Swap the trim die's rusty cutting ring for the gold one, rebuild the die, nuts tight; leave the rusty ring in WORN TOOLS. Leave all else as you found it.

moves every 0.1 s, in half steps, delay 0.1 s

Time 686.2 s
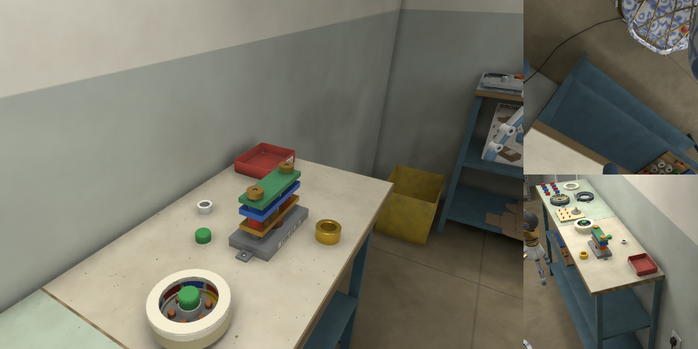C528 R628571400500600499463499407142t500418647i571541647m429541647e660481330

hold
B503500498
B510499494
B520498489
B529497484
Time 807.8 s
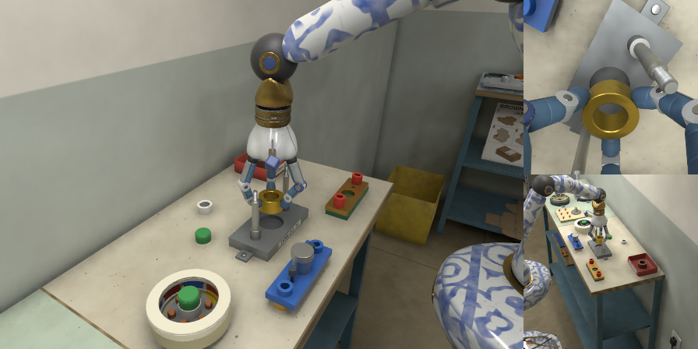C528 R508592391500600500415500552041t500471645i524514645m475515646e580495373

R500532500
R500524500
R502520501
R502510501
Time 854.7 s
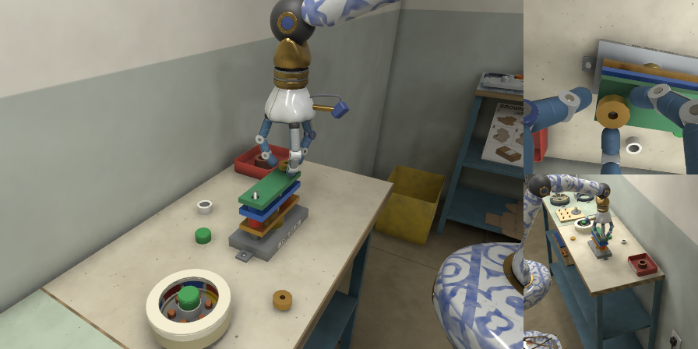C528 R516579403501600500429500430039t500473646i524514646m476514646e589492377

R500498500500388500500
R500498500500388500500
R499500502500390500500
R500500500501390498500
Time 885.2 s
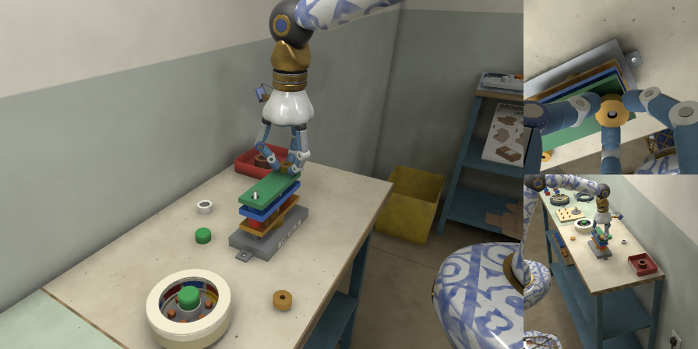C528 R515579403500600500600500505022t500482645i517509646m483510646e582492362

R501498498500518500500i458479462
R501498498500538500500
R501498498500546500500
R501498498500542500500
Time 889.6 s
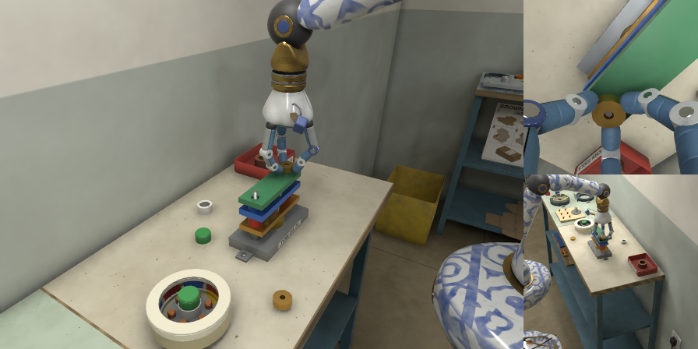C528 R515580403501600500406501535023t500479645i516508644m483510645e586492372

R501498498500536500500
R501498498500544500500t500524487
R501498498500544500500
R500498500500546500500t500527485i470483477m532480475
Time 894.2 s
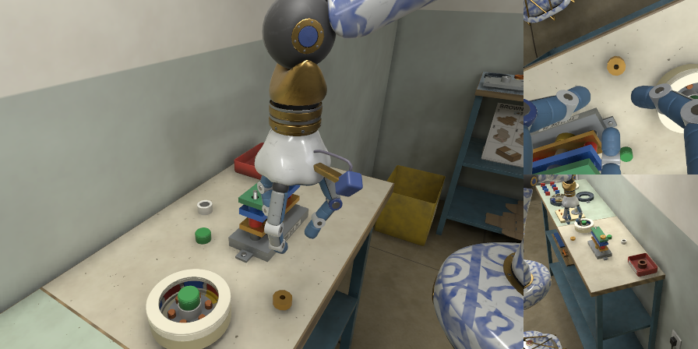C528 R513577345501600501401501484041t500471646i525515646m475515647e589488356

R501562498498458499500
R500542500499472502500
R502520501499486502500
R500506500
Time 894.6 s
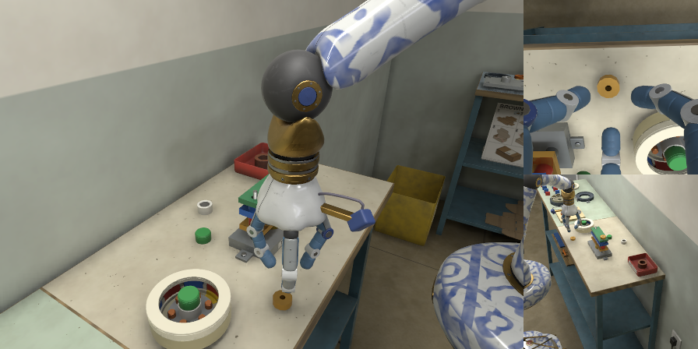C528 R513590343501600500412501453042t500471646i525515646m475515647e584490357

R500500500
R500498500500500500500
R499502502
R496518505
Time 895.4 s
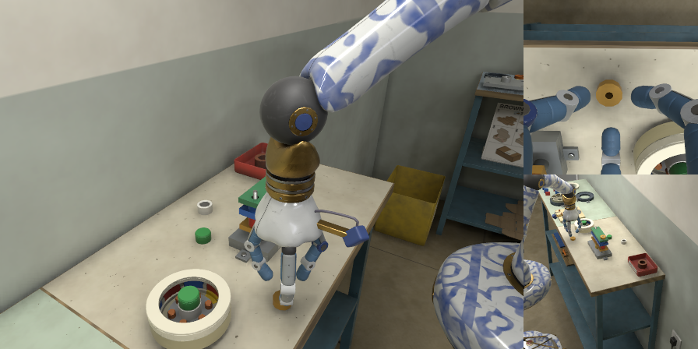C528 R512598344501600500412501452042t500471646i525515646m475515647e580493358

R500534500
R500520500
R500506500
hold
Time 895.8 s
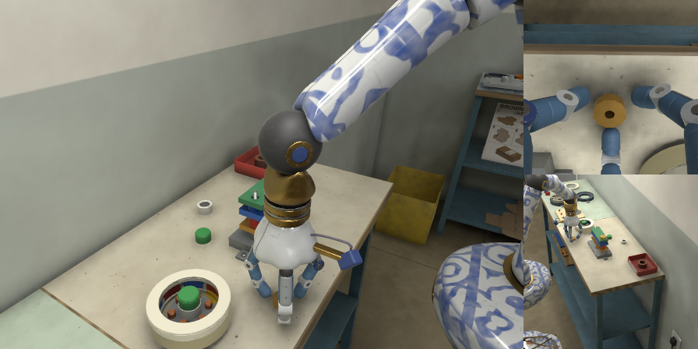C528 R512606345500600500412500452042t500471646i525515646m475515647e576495358

Rt500502500i498499500m502499500
Rt500508500i496498500m504497500
Rt500507500
Ri496497500m504497500
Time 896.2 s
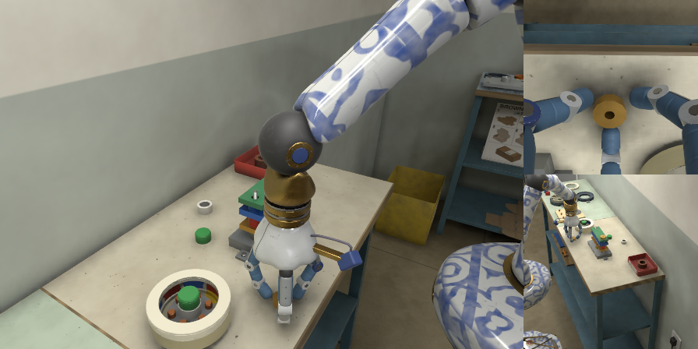C528 R512606345500600500412500452035t500476646i522513646m478513647e576495358

Rt500503500i496497500m504498500
Rt500503500i496497500m504498500
Rt500505498i494496497m507496497
Rt500514493i483490490m518489490
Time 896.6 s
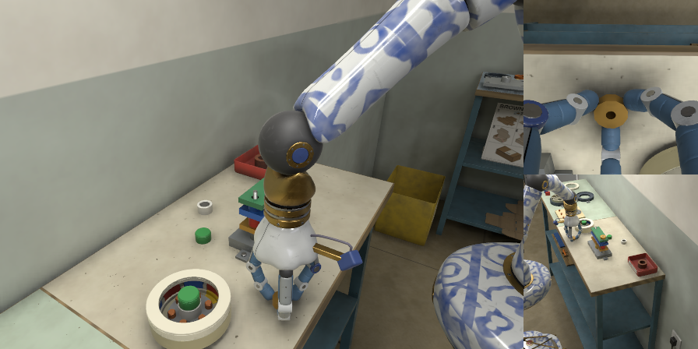C528 R512606345500600500412500452027t500479647i518510647m481511647e576495358

Rt500520489i475486484m526485483
Rt500520489
Rt500520489i476486484m525485483
Rt500520489i475486483m526484482
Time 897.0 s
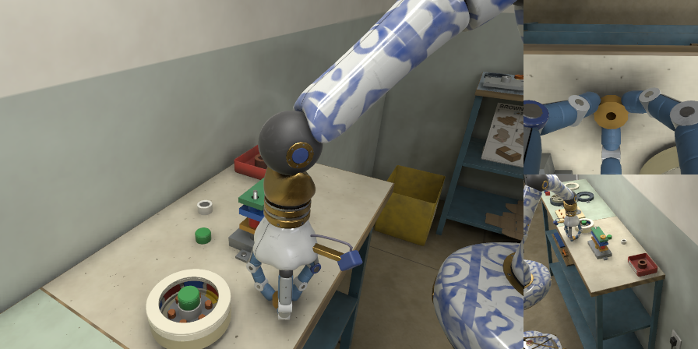C528 R512606345500600500412500452023t500481645i517509645m483511646e576495358

Rt500521488i474485482m527483481
Ri473485482
Rt500522488
R500496500500498500500
R500484500500488500500
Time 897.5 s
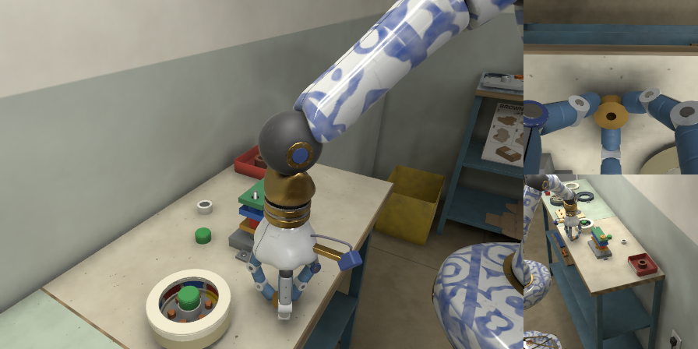C528 R512606345500600500412500452023t500482645i517510645m483510646e576495358

R500466500500474500500
R500440500500456500500
R501422503500442500500t500523487i472484480m530482478
R501408503500430500500t500526484i468482476m533480474
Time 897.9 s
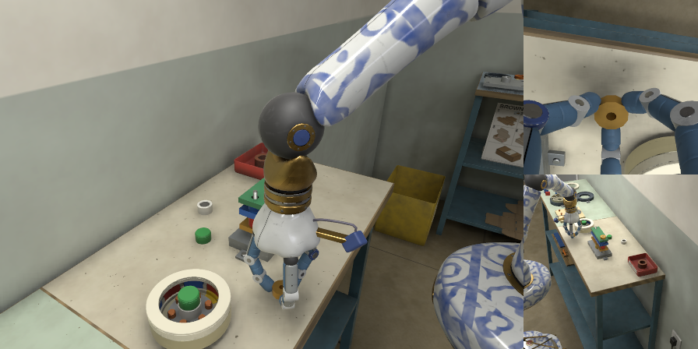C528 R511599344500600500423500436023t500482645i517510645m483510646e580493359

R498402506501420498500t500529481i465480471m536478469
R493416523503418499500t500530480i464479469m537477467
R486436544501418498500
R478462569501418498500t500530480m538477466
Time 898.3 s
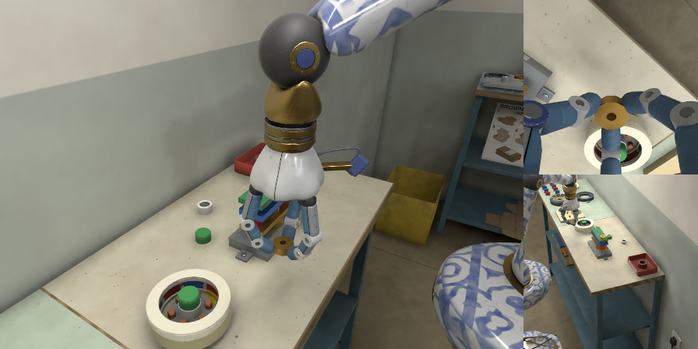C528 R511579347500600500470500405022t500482645i516510645m483510645e587489362

R472480590501416498500i463479468
R471492598501416498500e481520555
R472496596500422500500
R474498582502434501500
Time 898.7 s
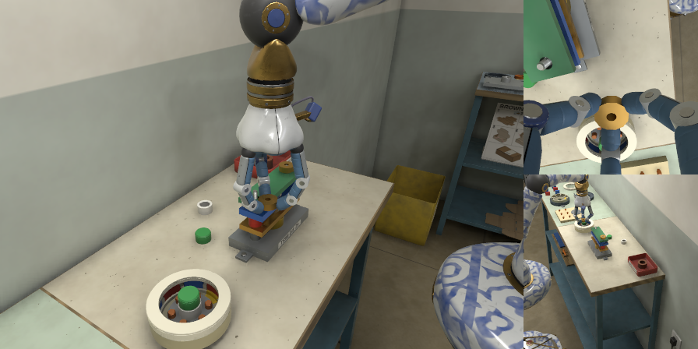C528 R505573364501600500532500405022t500482645i516510645m482510645e584492371

R480500563502446501500
R488506538502462501500
R494512519500476500500
R498510506500488500500
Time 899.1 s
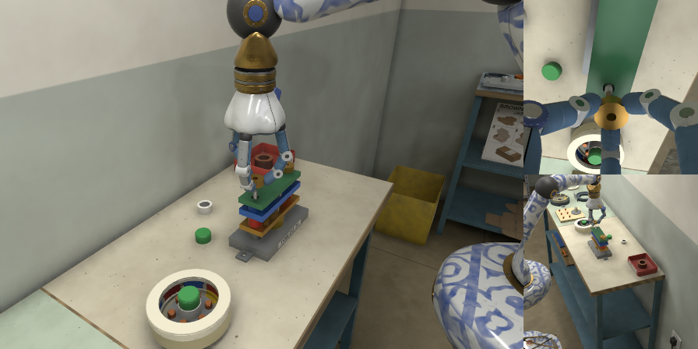C528 R501574378500600500567500426022t500482645i516510645m482510645e581496379

hold
Ri464478468m539477465
R500498500502500501500
hold
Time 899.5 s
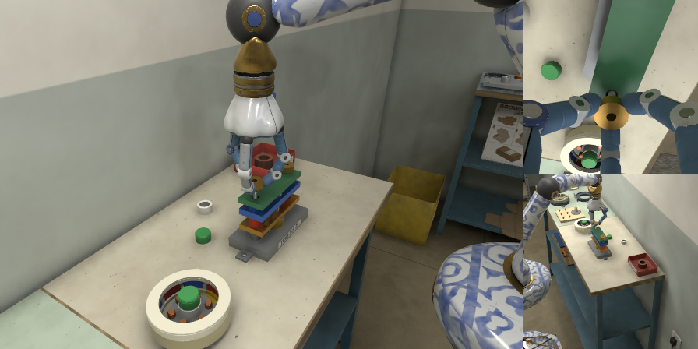C528 R500575379500600500571500429022t500482645i516510645m482510645e580497379

hold
R502500501500484500500
R502502501500466500500
R502504501500452500500
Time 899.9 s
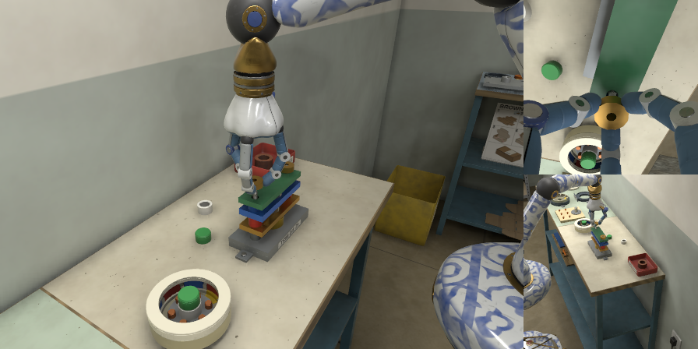C528 R500575379500600500574500433022t500482645i516510645m483510645e581497379

R502506501500450500500
R502508501498464499500
R500510500500482500500
R500512500500494500500
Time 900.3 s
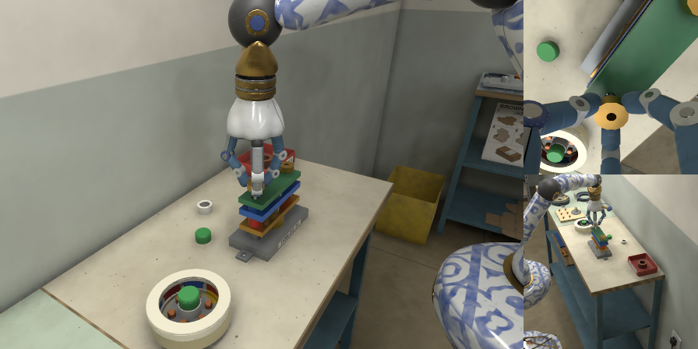C528 R501576379500600500591500460022t500482645i516510645m483510645e581497382

R501514498t500526484i468481475m534480472
Rt500522488i473484481m529482478
Rt500524487i471483479m530482477
Rt500527483i467481474m534480472
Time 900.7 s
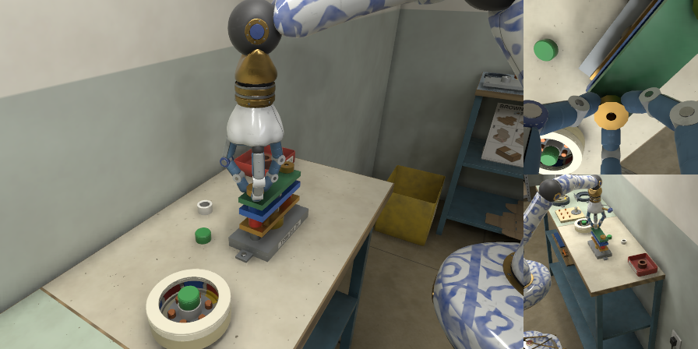C528 R501579379500600500593500462022t500481645i517509645m483510645e580498382

Rt500531480i464480470m537478468
R500502500500504500500t500532479i463479468m538478466
R500502500500528500500
R500502500500560500500
R500502500500588500500
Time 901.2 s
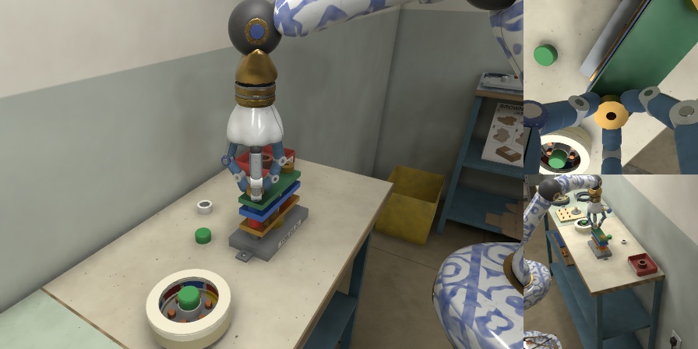C528 R501579379500600500586500449022t500482645i517508645m484511645e580498382

R501502498500604500500
R501502498500610500500i461481468m536476467
R502502501500614500500
R502502501499614502500
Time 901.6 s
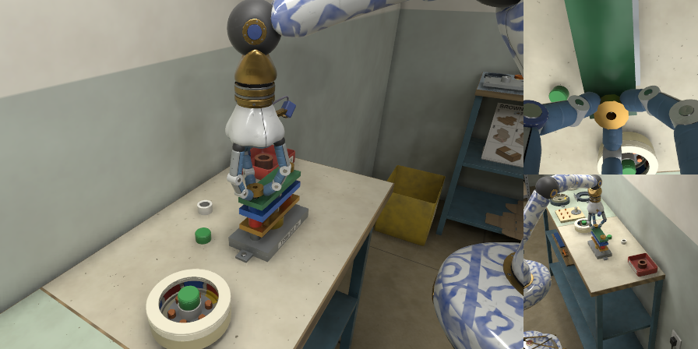C528 R501579379500600500528500404022t500482645i517508645m484511645e580496377

R500502500499614502500
R501502498497614501500
R500502500498614499500
R500502500500614500500m536476466
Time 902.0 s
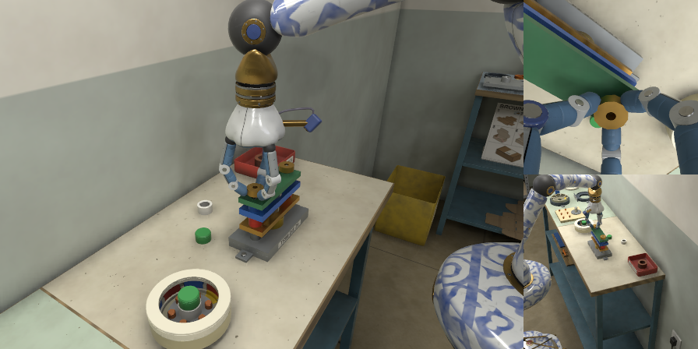C528 R501579379500600500447500415022t500482645i517509645m484510645e580495373

R500502500500614500500
R500502500499612502500
R500502500499612502500
R500500500499614502500
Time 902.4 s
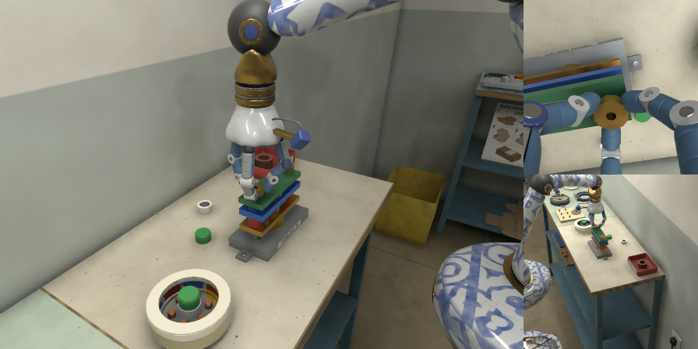C528 R501579379500600500402500482022t500482645i517509645m483510645e579495369

R500502500500614500500
R500502500500612500500
R500502500499612502500
R500500500499612502500
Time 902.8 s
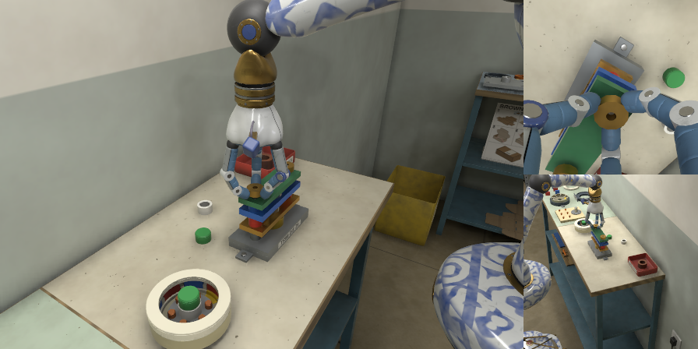C528 R501579379500600500421500561022t500482645i517509645m483510645e578495365

R500500500500612500500
R500502500500612500500
R502502501502614501500
R502502501502612501500
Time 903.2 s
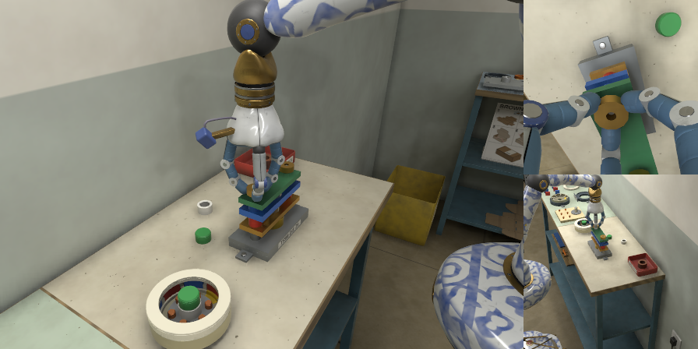C528 R501579379500600500493500600022t500482645i517509645m484510645e577495361

R502502501500610500500
R502502501499612502500
R502502501500612500500i461481468m536475467
R502502501500612500500
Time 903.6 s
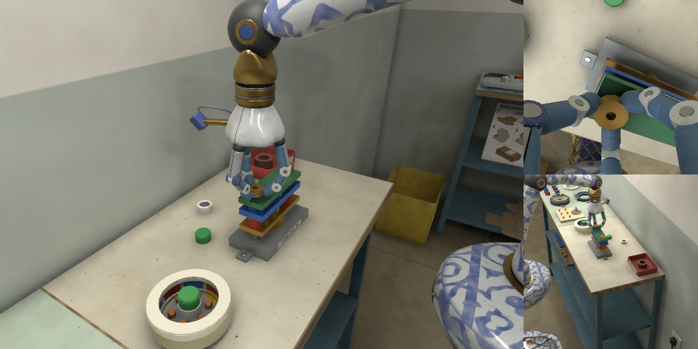C528 R500579379500600500569501572022t500482645i517509645m484510645e577495358

R502502501500606500500t500525485i469485478m529480477
R503502499500576500500t500509496i489494494m512493494
R503502499500544500500t500499500i501499500m501501500
R503502499500518500500t500499500i501500500m500501500
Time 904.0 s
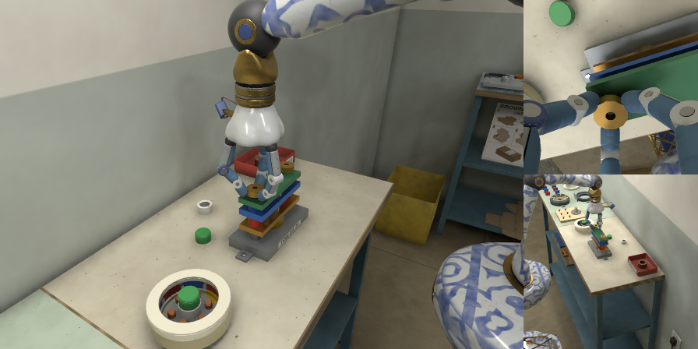C528 R500579379500600500599500514024t500480645i518509645m483510645e576495354

Rt500499500i501501500m499501500
R500502500t500499500i500502500m498501500
Rt500498500i502503500m497501500
hold
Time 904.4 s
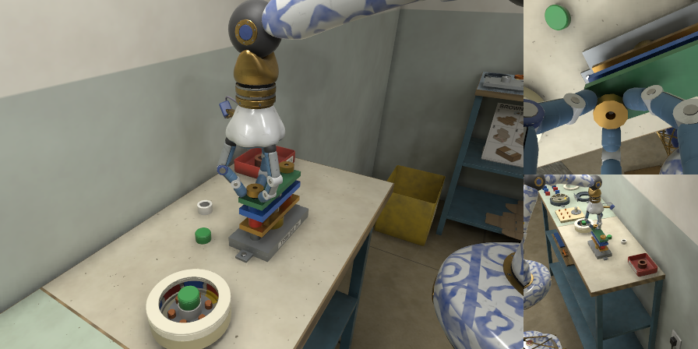C528 R501579379500600500600500510029t500478646i520510646m481511645e576495354

R500500500501494498500
R500498500501470498500t500498500i502501500m498501500
R499496502500440500500t500497501i502502501m497501501
R501496503500414500500t500497501m497501501
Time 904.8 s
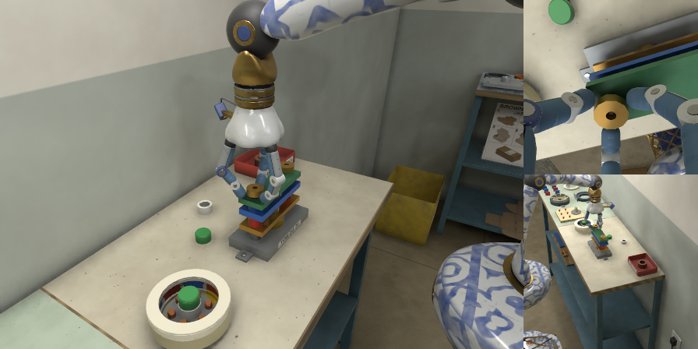C528 R501579379501600500597499525034t500475646i522512646m479512645e575496354

R500498500500398500500m498501501
R500500500500390500500
R500500500500388500500t500499500
R500498500500388500500
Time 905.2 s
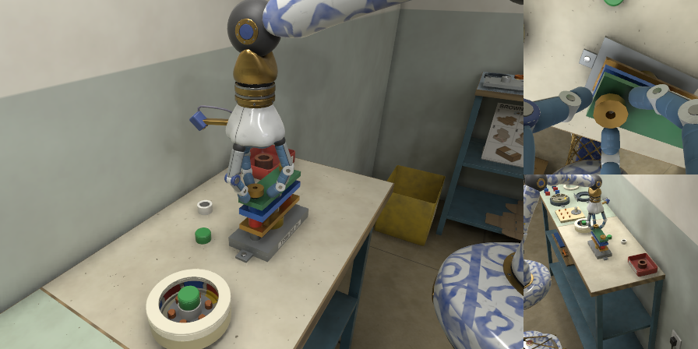C528 R501579379500600500552500585038t500473647i523513646m477513646e577495358

R500498500500390500500
R500500500501388498500
R500500500501388498500
R500500500500388500500
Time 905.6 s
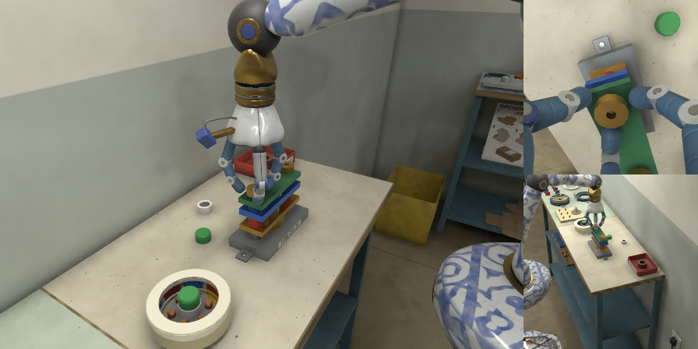C528 R501579379500600500472500596038t500473647i523513646m477513646e577495361

R502498501500390500500
R502498501501388498500
R500500500501388498500
R500500500501390498500
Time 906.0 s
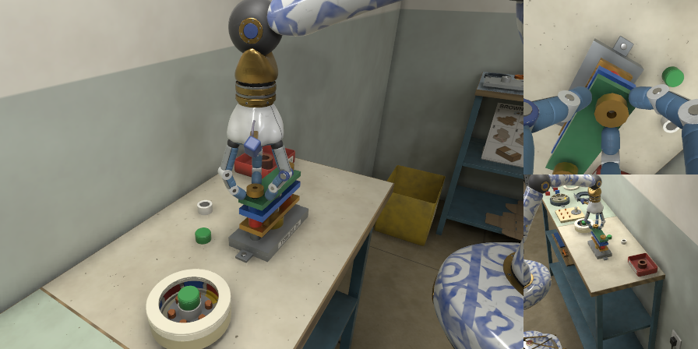C528 R501579379500600500410500543038t500473647i523513646m477513646e579494365

R500498500501390498500
R500498500501388498500
R500500500499388497500
R500500500498388499500
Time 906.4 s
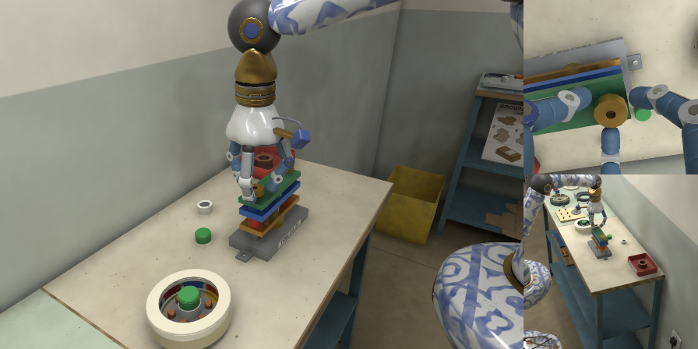C528 R501578379500600500407500463038t500473647i523513646m477513646e579495369

R499500502500388500500
R500500500500388500500
R500500500501388498500
R500500500501388498500
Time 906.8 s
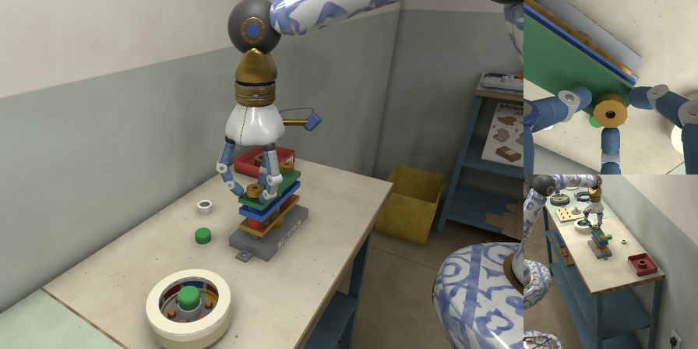C528 R501578379500600500465500406038t500472647i523513646m477513646e580495373

R500498500500388500500
R500498500500390500500
R500500500501390498500
R500502500501390498500
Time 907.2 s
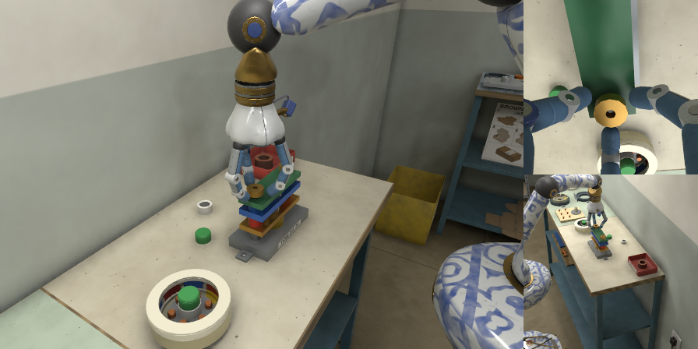C528 R501578379500600500547500412038t500472647i523513646m477513646e580496377

R500502500500394500500t500503500i498499500m502499500
R500500500500424500500t500505500i496498500m504498500
R500500500500458500500
R500500500500482500500t500505500i496498500m504498500
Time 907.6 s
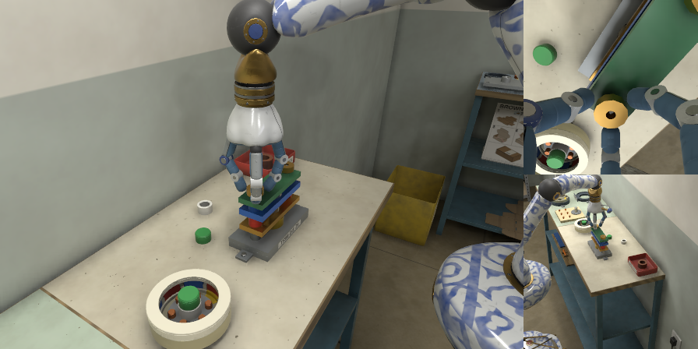C528 R501579379500600500591500459032t500476647i521512646m479512646e580498381

Rt500504499i495497498m505497498
Rt500515493i481489490m519489490
Rt500524487i471483480m529483480
R500498500500506500500
R500498500500530500500m527484482
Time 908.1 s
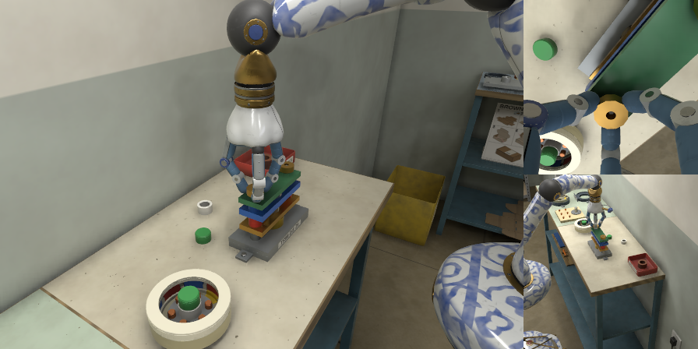C528 R501579379500600500593500463023t500481645i517510645m483510645e580498382

R500498500499560502500t500521489i474485483m526485483
R500498500499586502500t500520489m525485483
R502498501499604502500t500520490i475486484m524485484
R500498500500610500500t500519490m523485485
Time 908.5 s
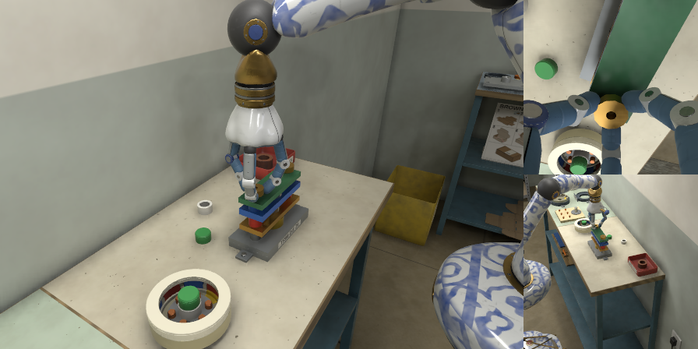C528 R501579379500600500571500429023t500481645i517509645m484510645e580497379

R500498500500612500500i475487484
R500498500500612500500
R500498500499610502500
R500498500499612502500
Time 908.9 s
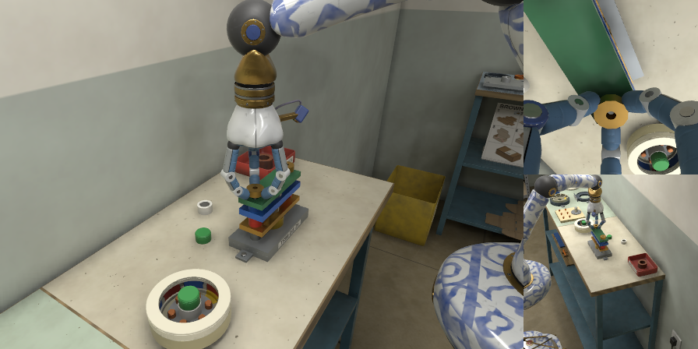C528 R501579379500600500496500400023t500481645i517510645m483510645e579496375

R500498500499610502500
R500498500500612500500i476487485m523486485
R500498500500612500500
R500498500500612500500
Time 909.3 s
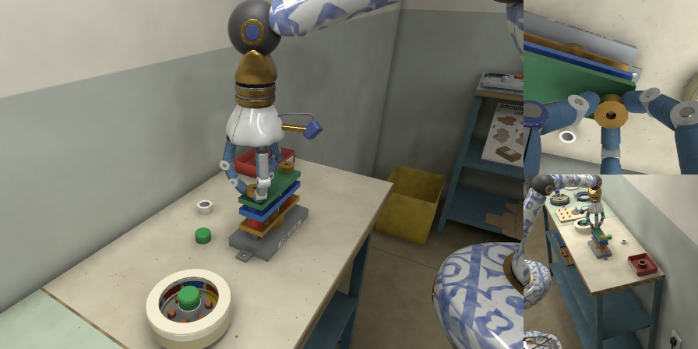C528 R501579379500600500423500436023t500481645i517510645m483510645e579495371

R500498500499612502500
R500498500499612502500
R500498500499612502500
R500498500500610500500
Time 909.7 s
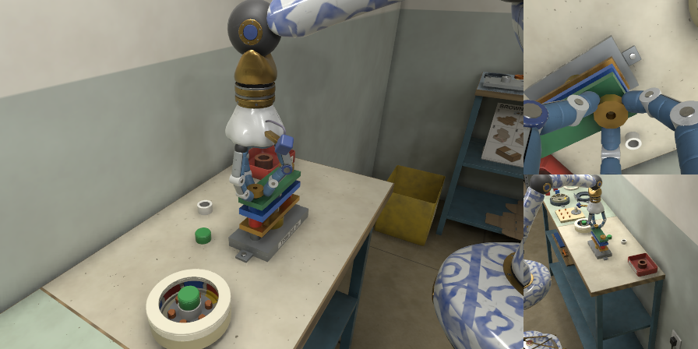C528 R501579379500600500401500515023t500481645i517510645m483510645e578495367

R500498500500612500500
R500498500500612500500
R500498500501612503500
R500498500501612503500
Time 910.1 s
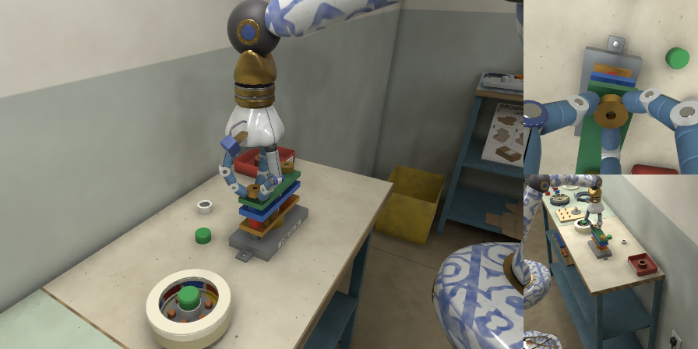C528 R501579379500600500444501583023t500481645i517510645m483510645e578495363

R502498501500612500500
R500498500500612500500
R500498500500610500500
R502498501499612502500
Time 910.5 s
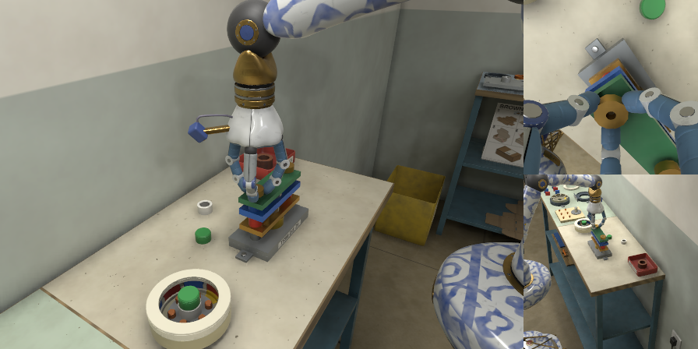C528 R500579379500600500524500597023t500481645i517510645m483510645e577495359

R502498501499612502500
R502498501500612500500
R500498500500606500500t500514493i481490490m518489490
R502498501500574500500t500505498i493496497m506496497
